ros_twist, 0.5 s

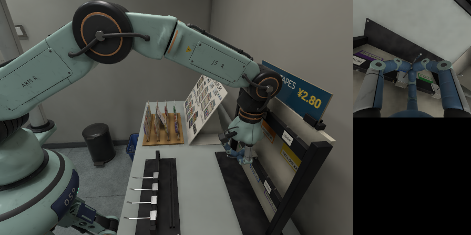R 628 7 132, -4 1 -100, 3 100 1, 4, tips 0 -12 132, 8 5 132, -8 5 132. Base. Camera 420 -374 530, 4 85 -53, 100 -6 -2

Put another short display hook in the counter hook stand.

twist: {linear: {x: -0.001, y: 0.002, z: 0.002}, angular: {x: 0.00, y: 0.00, z: 0.00}}
gripper: {position: 0.021}
thumb: {thumb_x: 0.000, thumb_y: -0.004, thumb_z: 0.001}
index: {index_x: 0.004, index_y: 0.002, index_z: 0.001}
middle: {middle_x: -0.009, middle_y: 0.004, middle_z: 0.000}
cmd_vel: {linear: {x: 0.000, y: 0.000}, angular: {z: 0.000}}
